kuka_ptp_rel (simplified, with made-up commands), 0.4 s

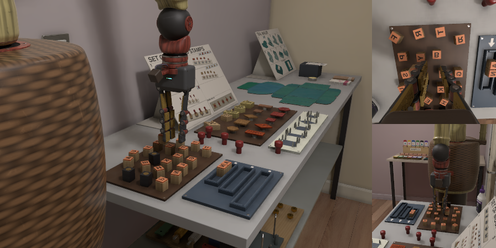R joints -2 51 9 109 -2 11 1, 543 19 71, 0 -1 -100, 6 -100 1, 26. Torso joints 418. Camera -181 -488 395, 79 52 -32, 55 -84 1

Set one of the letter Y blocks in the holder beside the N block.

PTP_REL {A1 -2.73, A2 1.04, A3 0.10, A4 -1.62, A5 0.16, A6 0.47, A7 2.57}
